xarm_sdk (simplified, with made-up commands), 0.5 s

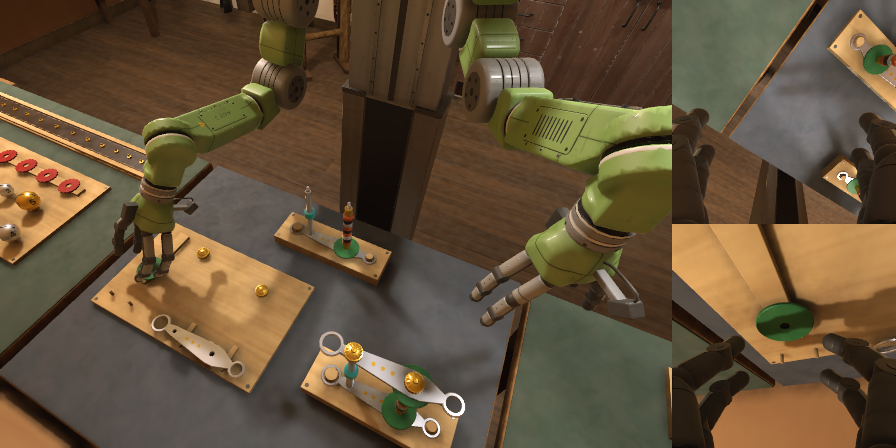R 572 -272 917, 55 -17 -82, 30 95 0, 67, tips 18 -42 147, 18 42 147, -18 42 147, -18 -42 147. L 421 394 1081, 0 0 -100, 59 -81 0, 126, tips 18 74 147, 18 -74 147, -18 -74 147, -18 74 147. Base. Camera 768 258 1540, -57 -28 -77, -45 89 1
right.set_servo_cartesian([571.6, -272.3, 917.3, 179.7, 35.2, 162.4])
right.set_gripper_position(454)
right.move_thumb(18.3, -41.6, 146.9)
right.move_index(18.4, 41.8, 146.6)
right.move_middle(-18.4, 41.9, 146.7)
right.move_ring(-18.4, -41.8, 146.6)
left.set_servo_cartesian([421.3, 394.4, 1081.2, 180.0, 0.1, 36.2])
left.set_gripper_position(850)
left.move_thumb(18.4, 74.0, 146.6)
left.move_index(18.4, -74.1, 146.5)
left.move_middle(-18.4, -74.1, 146.5)
left.move_ring(-18.4, 74.1, 146.5)
base.move(0.0, 0.0, 0.0)

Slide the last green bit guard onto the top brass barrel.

right.set_servo_cartesian([572.8, -271.3, 904.7, 179.7, 35.2, 162.5])
right.set_gripper_position(458)
right.move_thumb(18.3, -41.8, 147.0)
right.move_index(18.4, 41.6, 146.5)
right.move_middle(-18.4, 42.2, 146.8)
right.move_ring(-18.4, -42.1, 146.6)
left.set_servo_cartesian([421.7, 394.2, 1081.0, 180.0, 0.1, 36.2])
